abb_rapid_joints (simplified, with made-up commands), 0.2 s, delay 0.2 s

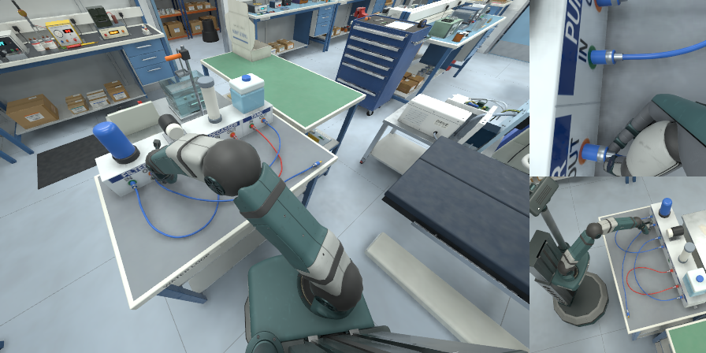R joints -51 42 82 25 145, 509 559 49, 27 86 -43, 19 -49 -85, 0, tips 12 40 123, 16 58 126, 7 44 64. Torso joints 537. Base. Camera 12 163 632, 61 -7 -79, -11 -99 0
MoveAbsJ [-50.6,41.7,82.5,25.1,145.4], v10, fine, tool0;
g_MoveTo 0.0;
Set_thumb [12.1,39.5,123.2];
Set_index [15.7,57.8,126.3];
Set_middle [6.7,43.8,64.0];
Set_torso [536.9];
Set_base [0.0,0.0,0.0];

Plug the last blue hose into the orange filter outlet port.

MoveAbsJ [-50.4,42.7,80.7,25.0,145.3], v40, fine, tool0;
g_MoveTo 0.2;
Set_thumb [18.2,64.2,112.1];
Set_index [21.6,28.3,112.1];
Set_middle [6.6,44.3,62.9];
